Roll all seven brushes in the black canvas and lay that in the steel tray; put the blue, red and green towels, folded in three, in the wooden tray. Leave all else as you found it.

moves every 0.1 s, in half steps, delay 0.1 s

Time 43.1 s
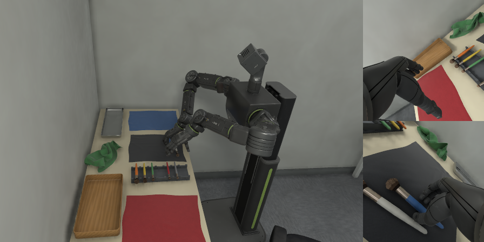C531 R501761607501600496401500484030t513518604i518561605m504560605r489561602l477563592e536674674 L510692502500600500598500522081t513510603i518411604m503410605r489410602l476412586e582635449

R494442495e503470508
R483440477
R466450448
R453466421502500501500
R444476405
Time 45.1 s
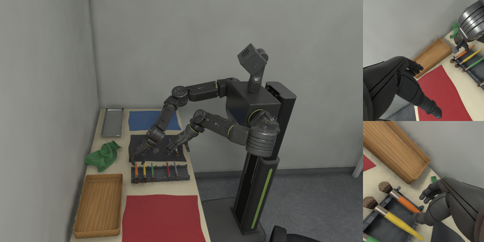C531 R459745535501600500401501485030t513518604i518561605m504561605r489561602l477563592e513674604 L511692501500600500598500522081t513510603i518411604m503410605r489410602l476412586e582634449

R497520501
R500508504
hold
hold
hold
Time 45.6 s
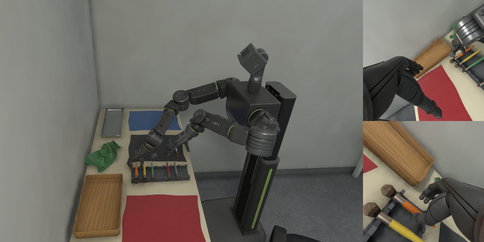C531 R458749533500600500401500485030t513518604i518561605m504561605r489561602l477563592e514677600 L511692502500600500598500522081t513510603i518411604m503410605r489410602l476412586e582634449

R501506503
R503516504
R503524504
R504526502
R501526503
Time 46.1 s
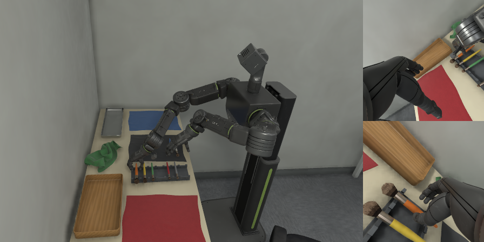C531 R458752533500600500401500485030t513518604i518561605m504561605r489561602l477563592e515679599 L511692501500600500598500522081t513510603i518411604m503410605r489410602l476412586e582634449

R501522503
R501514503
R504506502
hold
hold
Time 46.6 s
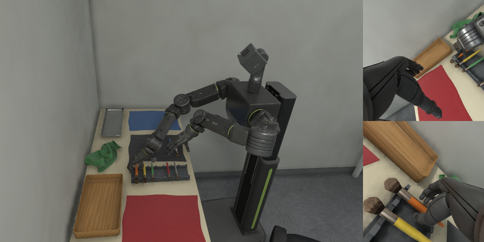C531 R457756533500600500401500485030t513518604i518561605m504561605r489561602l477563592e516682598 L511692501500600500598500522081t513510603i518411604m503410605r489410602l476412586e582634449

hold
Rt500505500i500495500m500495500r500496500l500497500
hold
Rt500505500i500495500m500494500r500495500l500496500
Rt500504500i500495500m500494500r500496500l500495500
Rt500504500i500495500m500494500r500496500l500495500
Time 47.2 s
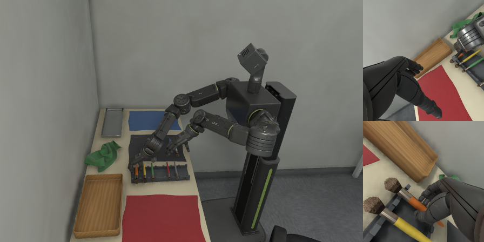C531 R458756533500600500401500485019t513523604i518556605m504555606r489556602l477559592e516682598 L511692501500600500598500522081t513510603i518411604m503410605r489410602l476412586e582634449

Rt500504500i500495500m500494500r500496500l500494500
Rt500499500i500494500m500499500r500496500l500494500
Rt500499500i500494500m500500499r500496500l500494500
Rt500506499i499498499m500497499r500492500l500493500
Rt501512497i499498498m500496498
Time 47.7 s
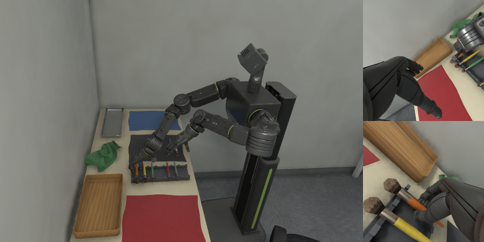C531 R457756533500600500401500485014t513523605i518549606m503551605r489550602l477550592e516682598 L511692501500600500598500522081t513510603i518411604m503410605r489410602l476412586e582634449

Rt501516495i499496497m500495498r500496500
Ri500494498
Rt500513496
hold
Rt499512496r501498499
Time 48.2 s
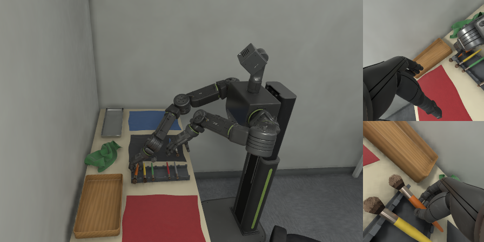C531 R457756533500600500401500485011t514526604i518551606m503550605r489546603l477546592e516682598 L511692501500600500598500522081t513510603i518411604m503410605r489410602l476412586e582634449

hold
hold
R501482503
R503464504
R505446507t498512497
R511440517e480458530
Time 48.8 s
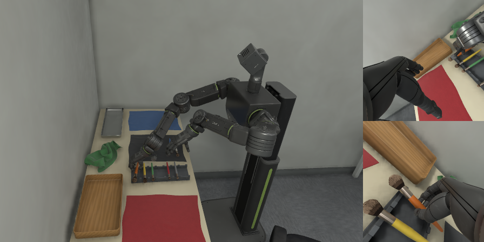C531 R458753533500600500401500485011t514526604i518551606m503550605r490546602l477546592e515680599 L511692501500600500598500522081t513510603i518411604m503410605r489410602l476412586e582634449

R523448542
R537466567
R549482587498500499500
R554494596
R557500598e502486605
